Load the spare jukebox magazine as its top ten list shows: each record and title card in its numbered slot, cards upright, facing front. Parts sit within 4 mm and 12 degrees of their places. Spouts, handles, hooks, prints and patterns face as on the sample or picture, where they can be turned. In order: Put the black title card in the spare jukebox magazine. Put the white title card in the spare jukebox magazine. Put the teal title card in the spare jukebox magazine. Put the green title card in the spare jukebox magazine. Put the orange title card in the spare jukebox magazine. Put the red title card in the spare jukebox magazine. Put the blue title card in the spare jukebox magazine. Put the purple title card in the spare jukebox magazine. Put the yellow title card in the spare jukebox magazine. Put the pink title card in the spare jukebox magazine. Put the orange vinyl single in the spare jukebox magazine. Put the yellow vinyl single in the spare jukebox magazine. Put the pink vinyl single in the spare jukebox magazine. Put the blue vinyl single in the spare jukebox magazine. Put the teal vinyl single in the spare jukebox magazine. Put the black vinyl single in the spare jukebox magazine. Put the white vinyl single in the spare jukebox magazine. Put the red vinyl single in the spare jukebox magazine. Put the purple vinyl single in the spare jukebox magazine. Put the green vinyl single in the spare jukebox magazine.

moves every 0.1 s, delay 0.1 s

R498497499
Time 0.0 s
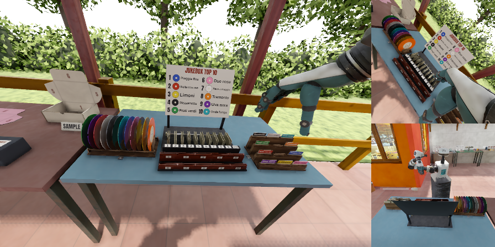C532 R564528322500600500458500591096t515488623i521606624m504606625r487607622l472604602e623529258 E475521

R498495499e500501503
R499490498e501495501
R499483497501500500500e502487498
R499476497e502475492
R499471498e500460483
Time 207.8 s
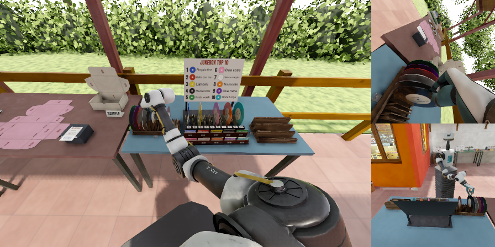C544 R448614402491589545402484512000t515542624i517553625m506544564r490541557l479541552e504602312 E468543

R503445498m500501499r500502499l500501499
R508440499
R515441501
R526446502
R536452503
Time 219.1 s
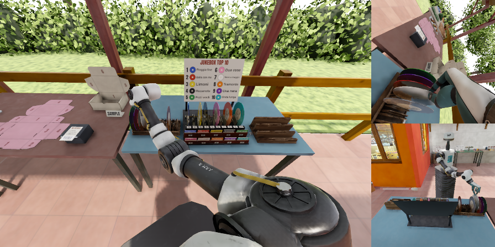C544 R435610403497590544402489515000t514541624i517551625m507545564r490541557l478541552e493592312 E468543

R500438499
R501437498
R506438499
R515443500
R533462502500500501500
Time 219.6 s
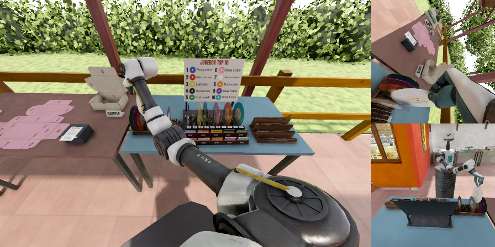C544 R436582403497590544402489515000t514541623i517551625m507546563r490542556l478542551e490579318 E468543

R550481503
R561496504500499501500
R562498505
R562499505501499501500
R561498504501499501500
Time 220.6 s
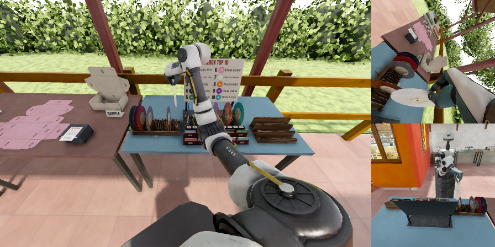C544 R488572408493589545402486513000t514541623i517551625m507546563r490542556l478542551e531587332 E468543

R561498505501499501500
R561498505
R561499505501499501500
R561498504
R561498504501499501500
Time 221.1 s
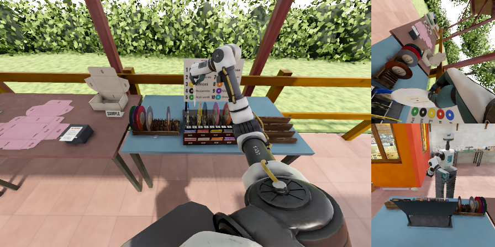C544 R517573411491588547402484511000t515540624i517551625m507546563r490543556l478542551e564582330 E468543

R561498504501499501500
R561499504
R561498504501499501500
R561500504
R558509504501499501500
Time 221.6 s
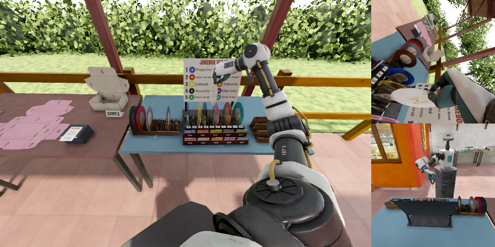C544 R547573414489587548402483509000t515540624i517551625m507546563r490543556l478542551e587569322 E468543

R551522503500499501500t507527487
R534538502
R517551500
R504557499
R500555498
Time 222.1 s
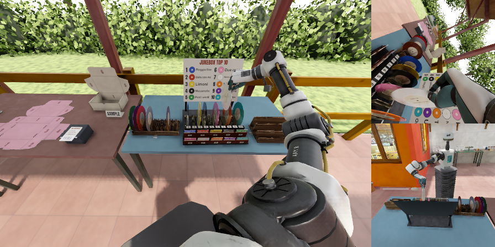C544 R567586416487587548402481508000t515540624i517551625m507546563r490543556l478542551e594565317 E468543

R499543498
R499529497
R499513497
hold
hold
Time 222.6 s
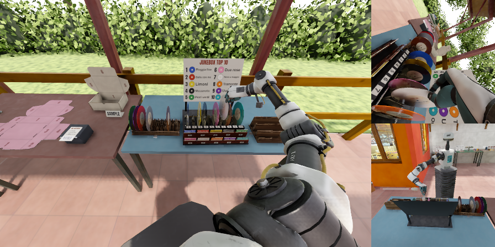C544 R568606416487587548402481508000t515540624i517551625m507546563r490543556l478542551e595570314 E468543

hold
hold
hold
hold
hold
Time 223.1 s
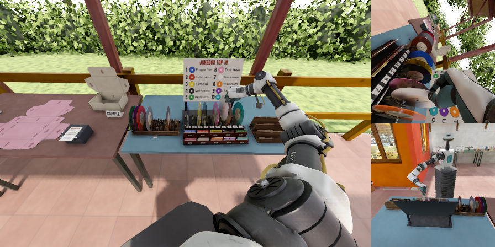C544 R568606416487587548402481508000t515540624i517551625m507546563r490543556l478542551e595570314 E468543

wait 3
R497501499
R495504500
R495507500
R498509499501500500500
R500513498501501501500
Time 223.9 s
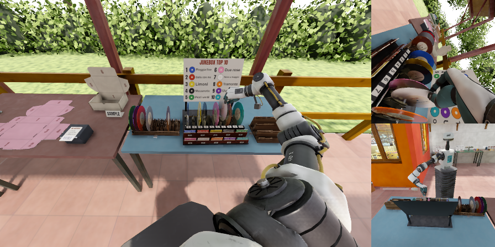C544 R566608417487587548402481508000t515540624i517551625m507546563r490543556l478542551e594572315 E468543

R502517498
R501520498500501502500
R500520498501501501500
R499517498
R500512498
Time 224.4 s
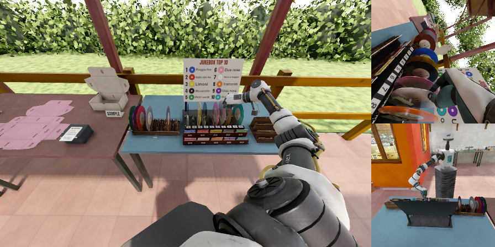C544 R567618417486586549403479509000t515540624i517551625m507546563r490543556l478542551e593575314 E468543

R500505498
hold
hold
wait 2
R499498498t503514495i502487495
R499499498t499500500i500499500
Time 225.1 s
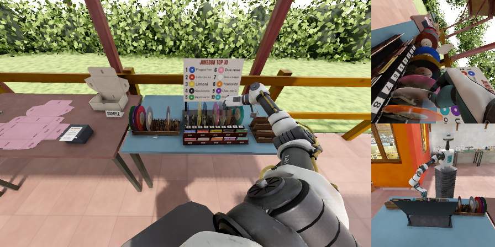C544 R567621417486586549403479509000t515540624i517551625m507546563r490543556l478542551e592577314 E468543

Rt500498500i500502500
Rt501496500i500504500
Rt501495500i499507499m500499503r500499502l500499501
Rt501495500i499510499m500499506r500500504l501497503
Rt500498500i499507499r500499504l500499504
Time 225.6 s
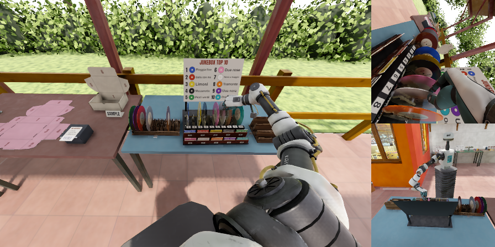C544 R567621417486586549403479509000t515536624i516554626m507545563r490543557l478542551e592577314 E468543

Ri499503500m500497505r500497504l500499503
R499493498t500501500m500498504r500498504l501499505
R499485498i500499500m499500505r500499505
R498477498l501500504
R497472498
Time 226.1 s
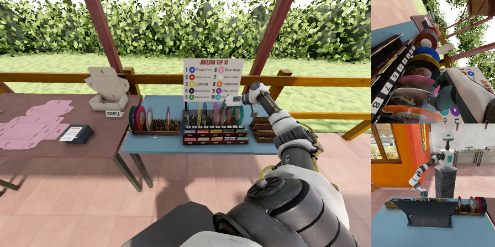C544 R567619417486586549403479509002t515534624i516560625m507543572r490540564l479539558e593576314 E468543

R487474497l500500501
R471481496499501500500
R455489495
R444495494
R440497494500501500500
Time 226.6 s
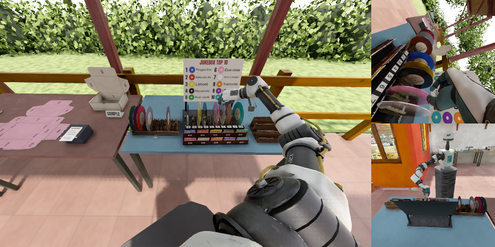C544 R558610416487587548403480510003t515534624i516559625m506544574r490540566l479539560e594574313 E468543

R439499494
R438498494500501499500
R439498494499501499500
R439498494
R440498494499501500500
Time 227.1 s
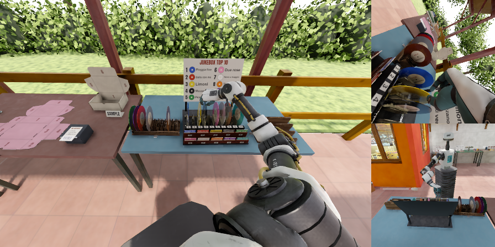C544 R529609413488587548403481512003t515534624i516559625m506544574r490540566l479539560e582589316 E468543

R439498494500501499500
R440498494500502499500
R440498493
R440498493
R440498494500501499500
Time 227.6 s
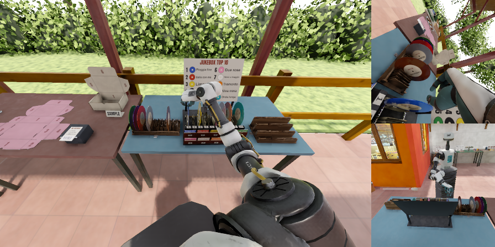C544 R501609411490588547403482514003t515534624i516559625m506544574r490540566l479539560e554603319 E468543

R441498494499501499500
R440498494
R440498493500501499500
R440498493500501499500
R440498493500502499500
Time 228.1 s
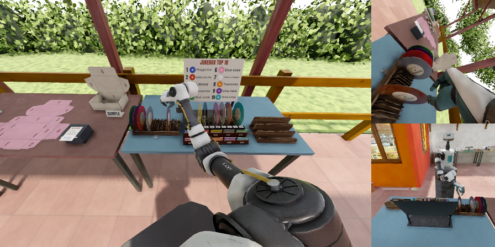C544 R472609408492589546403483516003t515534624i516559625m506544574r490540566l479539560e523605318 E468543

R441498494
R442498494500501500500
R451497495500501500500
R465498495
R480498496
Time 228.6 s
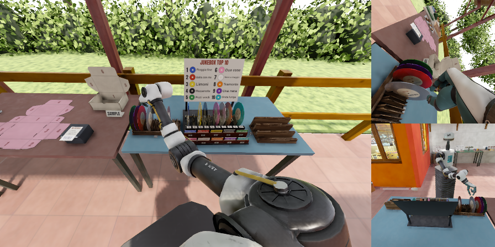C544 R445609406494589545403484518003t515534624i516559625m506544574r490540566l479539560e500597314 E468543

R491498498500500500500
hold
hold
hold
hold
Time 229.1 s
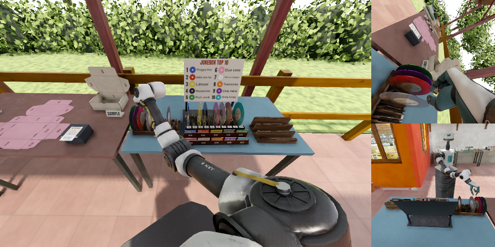C544 R439609406494589545403484518003t515534624i516559625m506544574r490540566l479539560e497594314 E468543

hold
hold
R501499498
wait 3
B500500501
B501500509
B502500521
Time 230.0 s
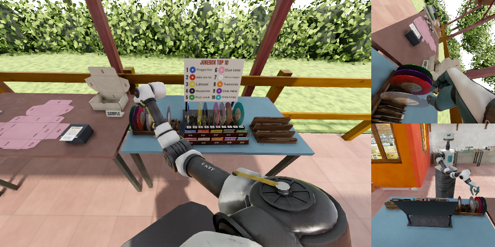C544 R440609406494589545403484518003t515534624i516559625m506544574r490540566l479539560e497595314 E468543

B502500527
B502500519
hold
hold
hold
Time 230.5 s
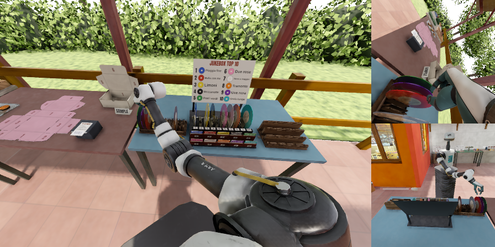C544 R440609406494589545403484518003t515534624i516559625m506544574r490540566l479539560e497595313 E469543

hold
hold
hold
R499498499
hold
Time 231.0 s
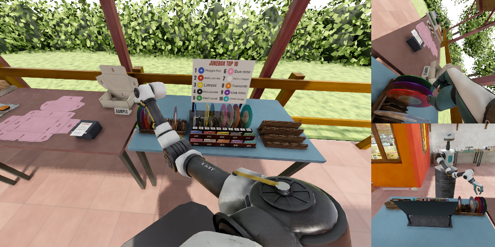C544 R440609406494589545403484518003t515534624i516559625m506544574r490540566l479539560e497595314 E468543

hold
R500506499
R499514499
R499520499
R499519499500500500500
R500517499
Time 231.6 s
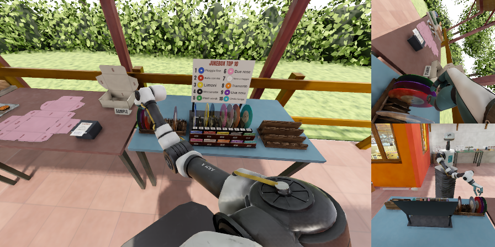C544 R440614406494589545403484518003t515534624i516559625m506544574r490540566l479539560e497596313 E468543

R500514499t500504500i500496500
R500508499
Rt500504500i501496500
R500499498t500504500i501496500
Ri501496500
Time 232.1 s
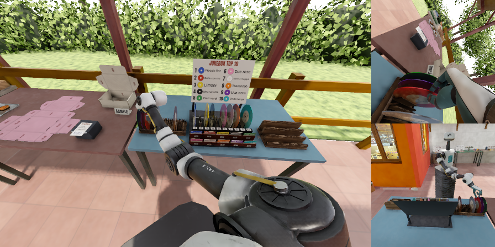C544 R440621406494589545403484518000t515538624i516556625m506544574r490540566l479539560e498598312 E468543

Rt500504500i500496500
Rt500505498i500495498
Rt502515494i503485493m500500498r500500498l500500498
Rt503524488i505476487m501500497r500500497
Rt503526487i504475486r500500497l501500497
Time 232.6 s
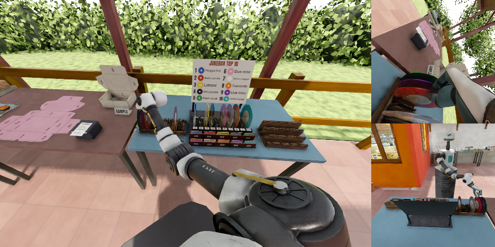C544 R440621406494589545403484518000t515541624i517553625m506544574r490540565l479539559e498598312 E468543

Rt503525488i503475486m500500497r500500497
Rm500500497r500500497l501501497
Rm500500497r500500497
Ri504475487m500500497r500500497l500500498
Rm500500497r500501497l500500498
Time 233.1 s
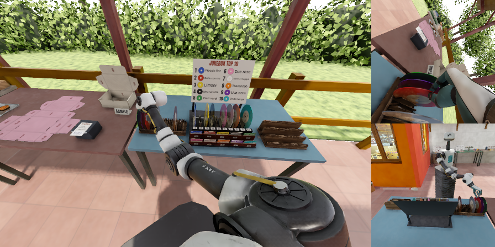C544 R440621406494589545403484518000t514542623i517552625m506544568r490540560l479540554e498598312 E468543

R500496499
R500487499t505525488m500500497l500501498
R500476499r499501498
R499465499
R499459498m500501499r500501499l500501499
R499449498
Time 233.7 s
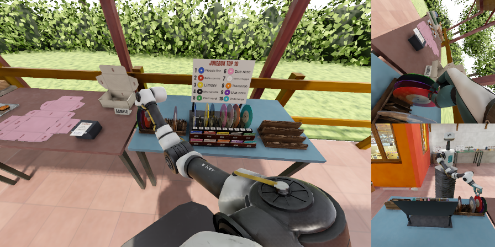C544 R440614406494589545403484518000t515542623i517552625m506544564r490541557l479541552e497596313 E468543

R500442498m500501499r500502499
R501437499
R504437499
R515441500
R528449500
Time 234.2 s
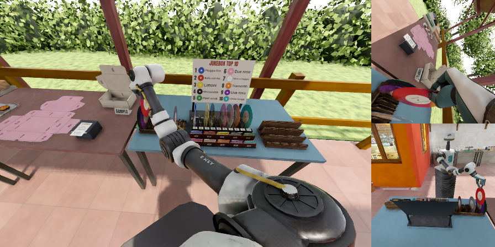C544 R440587406494589545403484518000t515542623i517552625m506545563r490543556l478541551e494585319 E468543

R544465501
R554478502501499500500
R561491503
R562496503501499501500
R562499502501499501500
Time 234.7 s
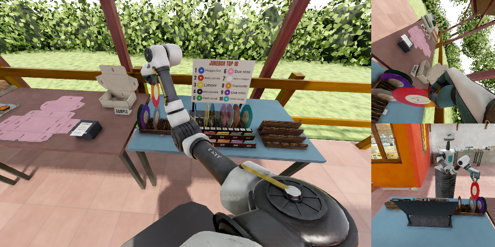C544 R461572407493589546403484517000t515542623i517552625m506545563r490543556l478541551e506583327 E468543

R561499502
R561498502501499500500
R561498503
R562498503501499500500
R562498503
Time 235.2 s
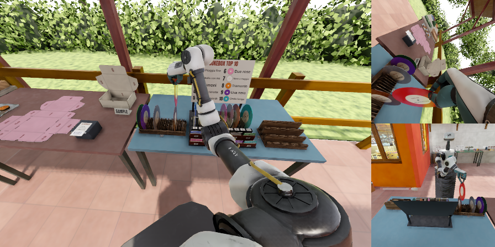C544 R491572409492588547403483516000t515542623i517552625m506545563r490543556l478541551e535588332 E468543

R562498502501499500500
R561500502t506525488
R557508502501499501500
R552520502501499501500
R536538501
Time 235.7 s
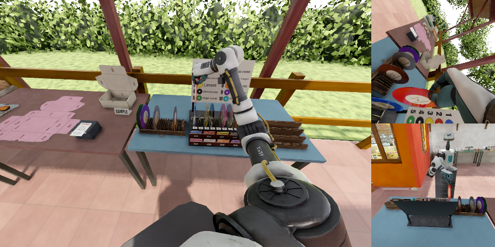C544 R520573412491587548403482514000t515541623i517552625m506545563r490543556l478541551e568583328 E468543

R519551500
R505558499
R500555499
R499543499
R499530498
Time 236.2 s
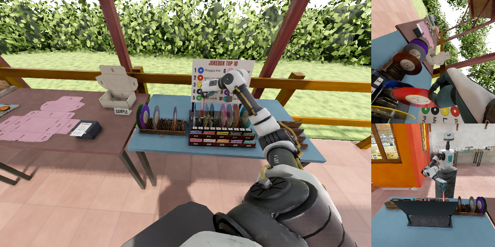C544 R530597412490587548403481514000t515541623i517552625m506545563r490543556l478541551e584584317 E468543

R500513498
R500504498
hold
hold
hold
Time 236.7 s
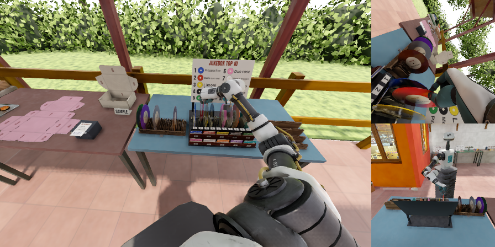C544 R530605412490587549403481514000t515541623i517552625m506545563r490543556l478541551e584587315 E468543

hold
hold
R498502500
R498506500
R498509500
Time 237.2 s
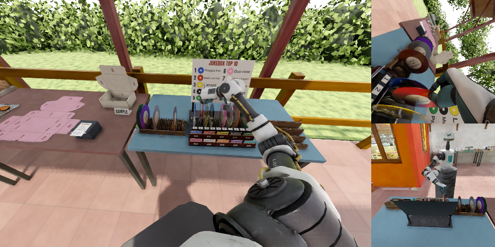C544 R529606413490587549403481514000t515541623i517552625m506545563r490543556l478541551e584588316 E468543

R499510499
R499513499
R500517498501501500500
R500520498
R500520498
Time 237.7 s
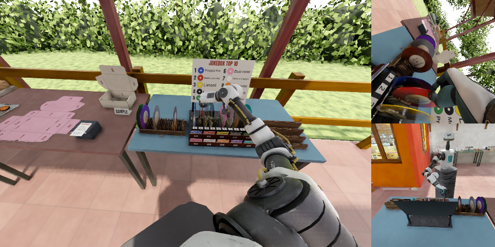C544 R529614413490587549403481514000t515541623i517552625m506545563r490543556l478541551e582591314 E468543

R500517499500501500500
R499513499
hold
R499501498
hold
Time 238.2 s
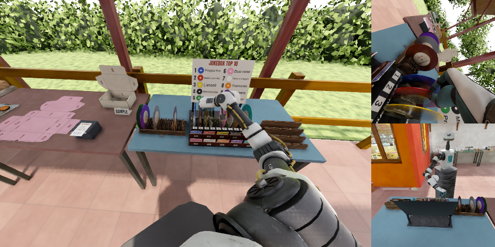C544 R529621413491587549403481515000t515541623i517552625m506545563r490543556l478541551e581594313 E468543

hold
Rt507525488
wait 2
R500499499t503513495i502487494
Rt499500500i500499500
Rt500498500i500502500
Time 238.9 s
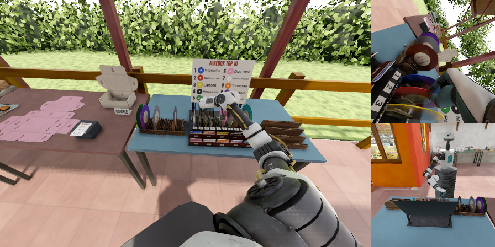C544 R529621413491587549403481515000t516541624i517552625m506545563r490543556l478541551e581594313 E468543

Rt500496500i499504500
hold
hold
Rt500498500i499503500m500499504r500498504l500500502
R499493498l500499503
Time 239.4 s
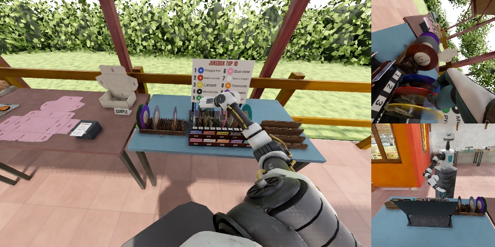C544 R529621413491587549403481515000t515537624i517556625m506545563r490543556l478541551e581594313 E468543

R499485498t500498500m500499507r500498507l501497504
R498476498i500501500r500500504l501498505
R496471499i500501500m500501504r500500504l500500503
R485474498m500500502l500500503
R466482497t500499501m500500502r500500502
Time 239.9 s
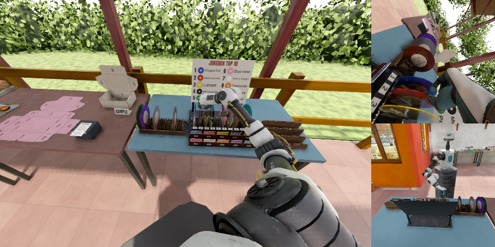C544 R529614413491587549403481515002t515535624i516559625m507544570r490541563l479539557e582592314 E468543

R449491495499500500500m500500502
R440495495m500500502r500499501l500500501
R437497495499501499500r500499501
R436498495m500500501
R437498495
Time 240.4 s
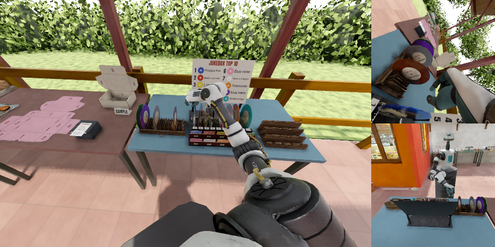C544 R507610411491587548403482516003t515534625i516559625m507544573r490540565l478539559e560602318 E468543

R438498495499500500500
R438498494
R438498494499501499500
R437498494
R437498495
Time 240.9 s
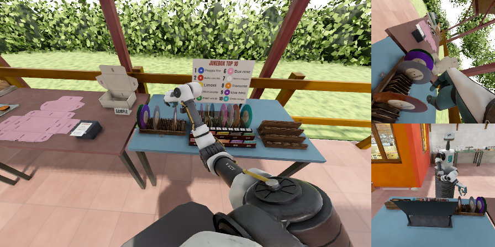C544 R477610409492588546403483517003t515534625i516559625m507544574r490540566l478539559e527605318 E468543

R437498495500500499500
R438498494
R438497494499501500500
R440498495499501500500
R450501496
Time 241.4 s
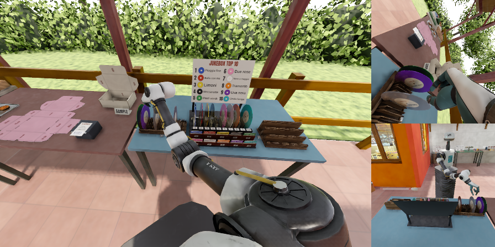C544 R447610407494589545403484518003t515534625i516559625m507544574r490540566l478539559e502597315 E468543

R468508496
R486510497
R497506498
hold
hold
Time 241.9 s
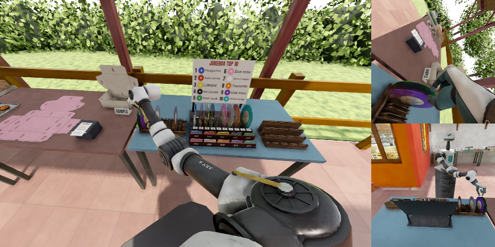C544 R433613406494589545403485518003t515534625i516559625m507544574r490540566l478539559e493591314 E468543

hold
R499506499
R499514499
R500519499
R500516499t500506500i500496501
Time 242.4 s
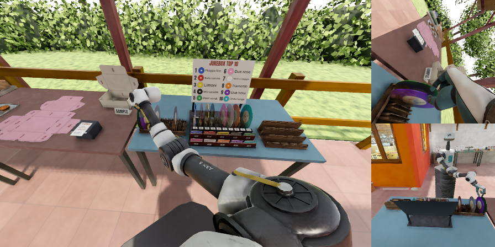C544 R433617406494589545403484518003t515534625i516559625m507544574r490540566l478539559e494592313 E468543

R500510499
Rt500506500i500494500
Rt500505499i501494499
R500498498t501508497i502490497
Rt502518493i503481492m500500497r500500497l501501498
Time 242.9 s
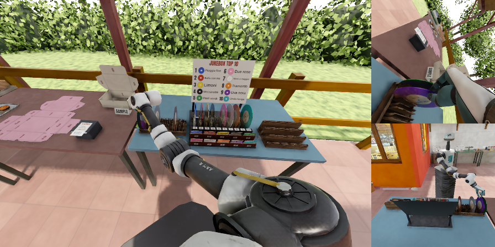C544 R433621406494589545403484518000t515540625i516554626m507544574r490540566l478539559e494593313 E468543

Rt503527487i505472486
Rt503527487i502472485m500500497r500500497l501501497
R500492498m500500497r500500497
R500482499500500500500t506526487m500500497r500500497l500500498
R500470499i505474486m500500497r500500497l500500498
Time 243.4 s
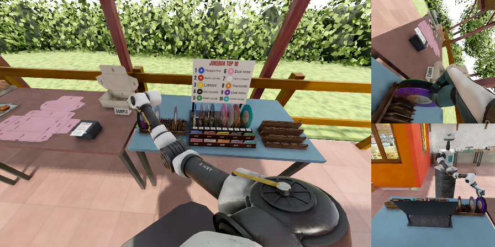C544 R433620406494589545403484518000t512542624i517552625m507544569r490540561l479540556e494593313 E468543

R500462499t508527487m500500497r500500497l500500498
R500454498
R499445498m500500497r500501498l500501498
R502439498
R507438499t511527487i505475487m500501497l500501498
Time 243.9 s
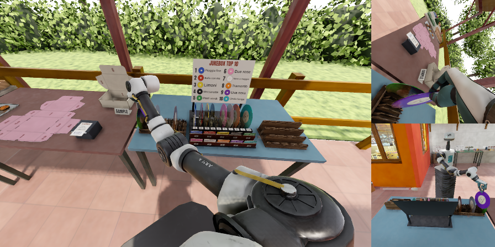C544 R433599406494589545403484518000t511542623i517551625m507544565r490541558l479541553e492588315 E468543

R517440500500499500500r499501499
R529446501
R542457502500498500500
R552470503500497500500t512526487r500501499
R558482503501497500500
